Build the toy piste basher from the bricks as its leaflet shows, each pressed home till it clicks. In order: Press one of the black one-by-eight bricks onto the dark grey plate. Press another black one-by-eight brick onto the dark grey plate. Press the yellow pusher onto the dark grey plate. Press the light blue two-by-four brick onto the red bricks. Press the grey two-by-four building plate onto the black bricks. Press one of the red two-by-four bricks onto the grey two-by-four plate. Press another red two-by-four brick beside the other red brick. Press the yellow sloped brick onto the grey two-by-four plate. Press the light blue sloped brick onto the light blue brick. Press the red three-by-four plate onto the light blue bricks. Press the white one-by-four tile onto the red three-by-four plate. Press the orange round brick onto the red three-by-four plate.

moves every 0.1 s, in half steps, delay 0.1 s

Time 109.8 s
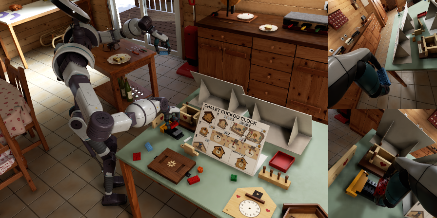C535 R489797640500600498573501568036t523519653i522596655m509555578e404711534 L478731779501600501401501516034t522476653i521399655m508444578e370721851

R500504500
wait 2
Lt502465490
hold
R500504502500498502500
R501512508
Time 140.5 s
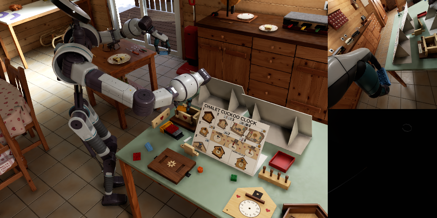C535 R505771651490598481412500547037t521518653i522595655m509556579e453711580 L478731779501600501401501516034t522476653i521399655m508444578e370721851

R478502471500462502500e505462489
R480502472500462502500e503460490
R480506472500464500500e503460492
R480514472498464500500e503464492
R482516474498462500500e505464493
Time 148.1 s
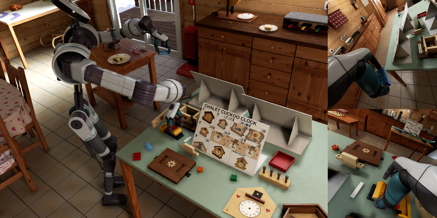C535 R493799634515598485428500430047t521512653i521604655m509554592e456696580 L478731779501600500401501516034t522476653i521399655m508444578e370721851

R501474496500516502500
R503478494500524502500
R505480489500530502500
R506476485502534502500 L500502498
R508476481502538502500 L500506486
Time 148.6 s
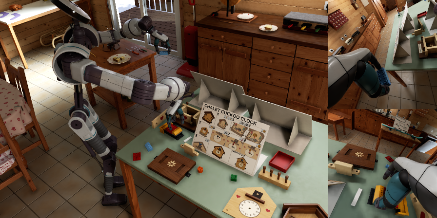C535 R494792632511598483414500449047t521512653i521604655m509555593e455693576 L478732779501600500401501516034t522476653i521399655m508444578e370721851

R507476479502538502500 L502512469500498500500
R507478479502538502500e489492481 L503522449500492500500
R507478479502538500500 L505528433500488500500
R507480479502538500500 L507536418500484500500
R507480479502536502500 L508540406502482500500
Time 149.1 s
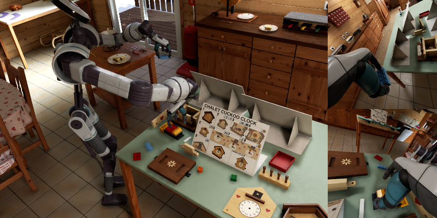C535 R495785627504598482402500482047t521512653i521604655m509555593e452691570 L479738765501600500400501507034t522476653i521399655m508444578e380730844

R509478477502536502500 L507542400502480500500
R507478475502538500500 L506542398500480500500
R507480475502538500500e480490472 L506544398500482502500
R507480475504538499500 L506542398502482502500
R509478477504536499500 L507540400502480500500
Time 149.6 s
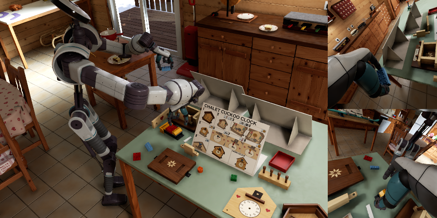C535 R497780621498599483401500513047t521512653i521604655m509555593e448691565 L480748740500600500400500491034t522476653i521399655m508444578e396743827

R507480475502536500500 L505544400500480500500
R507480477502538500500 L506544398500482500500e552540406
R507480477502538498500 L507542400502482500500e550534405
R507478477502538498500 L507542400502480500500e545532401
R505482475502538500500 L505544400500480500500e544524405
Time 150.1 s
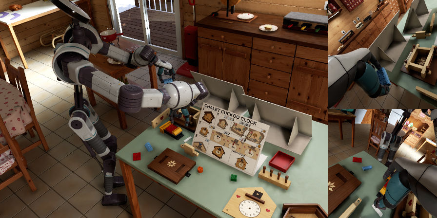C535 R499774615494599486411501547047t521512653i521604655m509555593e441689557 L482759714500600501404500473034t522476653i521399655m508444578e411755802

R506480473504536497500 L506542398500482500500e570474438
R507480475504536497500 L506542398500482500500e596424463
R507478475502538498500 L507542402500480500500e599406458
R507480477502538498500 L507542404500480500500e589418440
R507480475502538498500 L507542402500480502500e576434423
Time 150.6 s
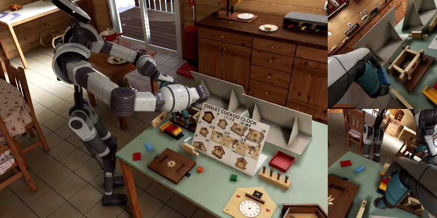C535 R501769609491599491433501574047t521512653i521604655m509555593e433687549 L484771686500600502410501456034t522476653i521399655m508444578e431746785

R505480475502536498500 L505542400498482502500e562450409
R507478475502536498500 L506540398498482500500e547464401
R507478475502538498500 L507540400498482500500e534476394
R505480475501538496500 L507542402498480500500e522490392
R505480477501538496500 L506542406500482500500e512498391
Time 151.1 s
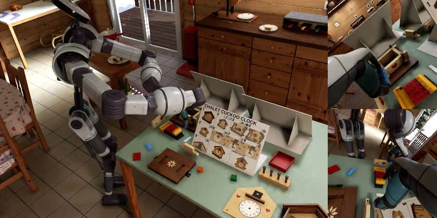C535 R502763603490599495463501593047t521512653i521604655m509555593e424685541 L486782660499600501419500441034t522476653i521399655m508444578e447733760

R505480475502536498500 L505542415500484500500e511488402
R505478475502536498500 L504540427498486500500e505488415
R505480477501538496500 L505540445498488498500e495502434
R505478477499538496500 L501540462498490498500
R505478477499538496500 L499534480
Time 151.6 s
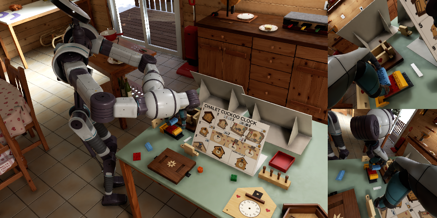C535 R504757596491600499500501600047t521512653i521604655m509555593e411682532 L487794639499600501429500429034t522476653i521399655m508444578e448733732

R507478477501538496500 L501526494
R505480477501536496500 L500516500
R505480477500536498500 L500508500500500500500
R505478477500538498500 L500500500
R505480477499538496500
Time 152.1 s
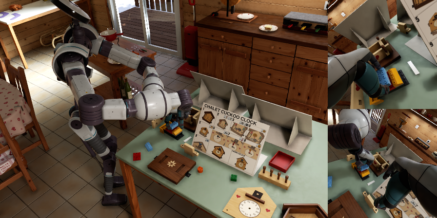C535 R506752590493600502531501595047t521512653i521604655m509555593e402681528 L487798638499600501430500429034t522476653i521399655m508444578e447735731

R505480475499536496500
R505478477497536496500
R507478477497538496500
R505480477499538496500
R505480477500538498500
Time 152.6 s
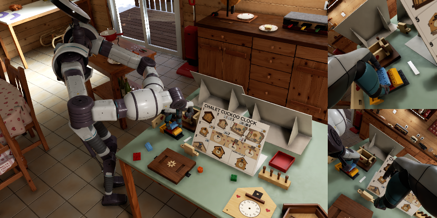C535 R508746584496600502562501578047t521512653i521604655m509555593e391679524 L487798638499600501430500429034t522476653i521399655m508444578e447735731

R505480477498536498500
R507478477497536496500
R505480477497538496500
R505478479498538498500
R507478477498538498500
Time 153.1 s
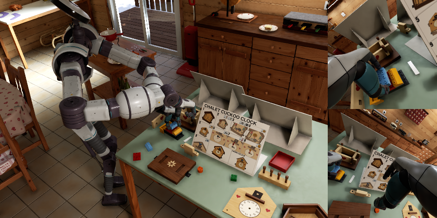C535 R509741578498600502585500552047t521512653i521604655m509555593e383679521 L487798638499600501430500429034t522476653i521399655m508444578e447735731

R507478477498536498500
R507480479498536498500
R506482481496534499500
R504484481496530499500
R504484483498524498500
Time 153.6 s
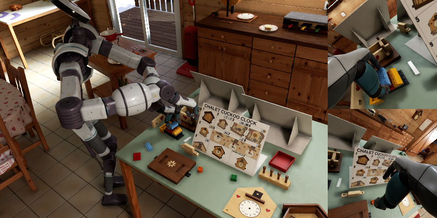C535 R511735572500600500598500519047t521512653i521604655m509555593e380678521 L487798638499600501430500429034t522476653i521399655m508444578e447735731

R504484483498518500500
R506484483498510500500
R506486483
R502492488
hold
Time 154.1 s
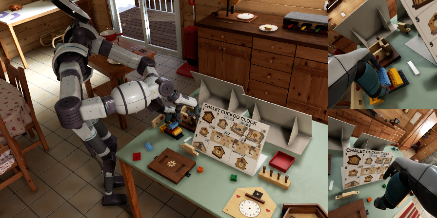C535 R512732567500600500599500511047t521512653i521604655m509555593e380678520 L487798638499600501430500429034t522476653i521399655m508444578e447735731

hold
hold
L502506498500502500500
L501512496500504500500
R500500500 L499512496500504500500
L500508498
